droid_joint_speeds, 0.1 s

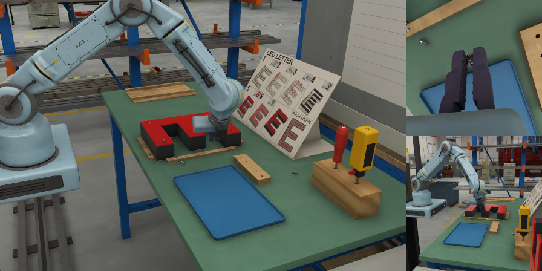R joints 19 48 -6 93 25 64 31, 594 -121 98, 9 49 -87, 98 -20 -1, 8. Torso joints 579. Base. Camera 124 -1131 622, 35 83 -42, 92 -39 1

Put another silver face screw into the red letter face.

[0.39, 0.52, 0.79, -0.38, -0.34, 1.26, -0.89, 0.91, 0.000, 0.000, 0.000, 0.00]
